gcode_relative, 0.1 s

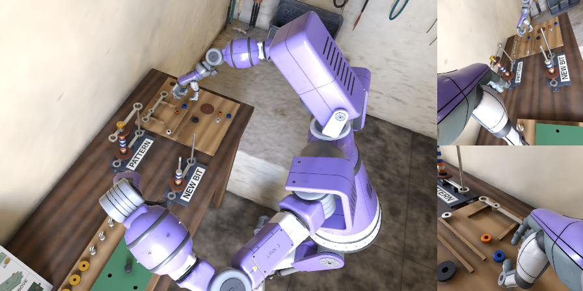R 578 -286 35, -12 36 -93, 95 31 0, 17, tips 17 24 107, 17 69 108, 7 43 74, -10 40 66. L 479 326 266, 0 0 -100, -47 88 0, 96, tips 15 12 123, 21 -106 124, 4 -106 125, -13 -107 122. Base. Camera 214 745 1156, 11 -61 -78, -93 -34 13

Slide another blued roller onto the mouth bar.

T1 G91 G1 X-1.8 Y5.5 Z-4.0 A0.0 B0.0 C0.0 S16.7
